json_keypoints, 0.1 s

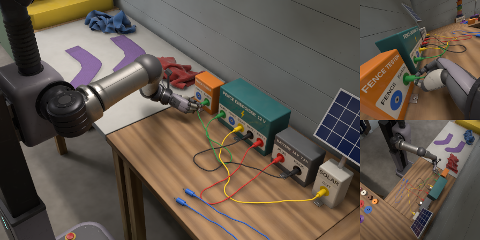R 599 -100 54, 90 -23 -38, -26 -96 -3, 0, tips 8 34 102, 13 51 105, 5 36 56, -9 34 50. Base. Camera -263 -984 974, 51 59 -63, 76 -65 0
{"arm": {"points": [491.8, -72.0, 99.3, 602.0, -90.0, 54.2, 596.8, -109.3, 53.6], "thumb": [8.5, 33.8, 102.5], "index": [13.2, 50.5, 104.9], "middle": [5.5, 36.4, 55.8], "ring": [-8.5, 34.3, 50.2]}, "base": [0.0, 0.0, 0.000]}

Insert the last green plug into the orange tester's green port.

{"arm": {"points": [482.4, -83.6, 105.0, 596.8, -77.0, 60.4, 586.9, -129.6, 59.3], "thumb": [13.5, 5.8, 104.5], "index": [12.2, 71.5, 104.9], "middle": [5.4, 36.4, 59.5], "ring": [-8.5, 34.3, 55.2]}, "base": [0.7, 0.1, 0.001]}
